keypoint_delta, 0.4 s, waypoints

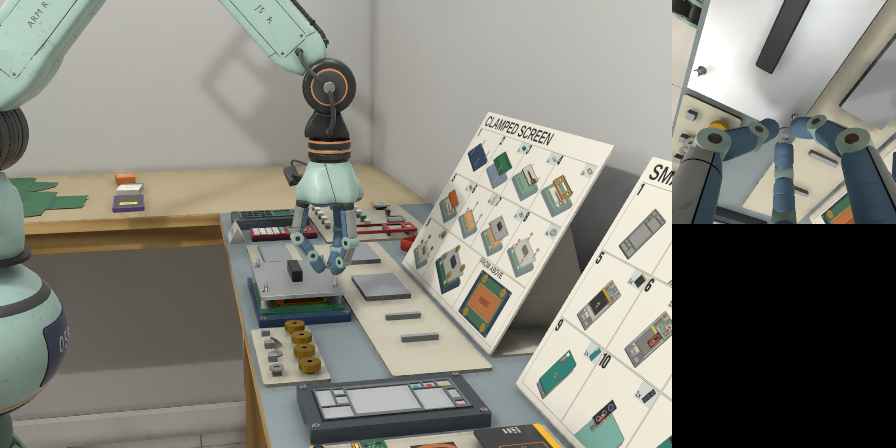R -11 330 1129, -1 100 -1, 99 1 17, 13, tips 0 -14 146, 13 7 147, -12 7 146. Base. Camera 410, 0 24 97, 100 1 0

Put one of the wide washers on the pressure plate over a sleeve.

R508514508513500504489500500t500505498i492496496m507497497 B500500500
